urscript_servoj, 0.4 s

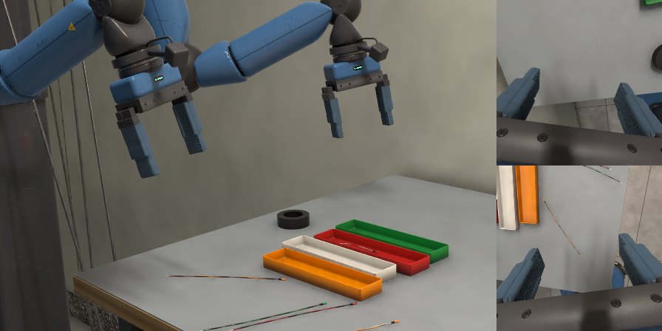R joints -30 20 98 4 -102 -171, 522 62 205, 20 20 -96, 40 -91 -10, 94. L joints 51 7 109 3 -107 118, 351 536 155, 14 9 -99, -20 -97 -12, 94. Torso joints 802. Base. Camera 1542 -421 466, -83 49 -24, 52 85 -5
servoj([-0.5291, 0.3576, 1.7129, 0.0699, -1.7884, -2.9848]) # right
rq_move(0) # right
servoj([0.8953, 0.1197, 1.9045, 0.0576, -1.8618, 2.0593]) # left
rq_move(0) # left
set_torso([0.802])
set_base([0.000, 0.000, 0.0000])

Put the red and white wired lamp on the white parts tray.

servoj([-0.5300, 0.3587, 1.7109, 0.0692, -1.7880, -2.9842]) # right
servoj([0.8967, 0.1226, 1.8951, 0.1194, -1.8679, 2.0324]) # left
set_base([0.000, -0.001, -0.0004])
